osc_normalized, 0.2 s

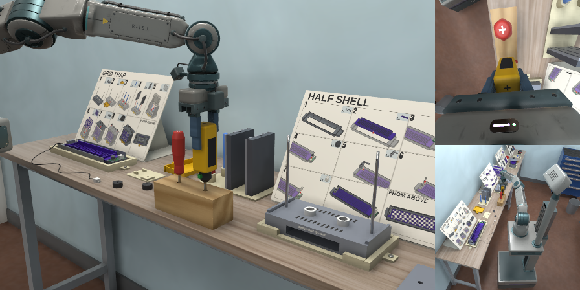R 203 -694 185, 0 0 -100, 97 -26 0, 42. Base. Camera -664 -1145 442, 87 42 -26, 43 -90 -1

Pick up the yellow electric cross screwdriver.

[-0.003, -0.002, 0.000, 0.000, 0.000, 0.000, 0.43, 0.000, 0.000, 0.000]
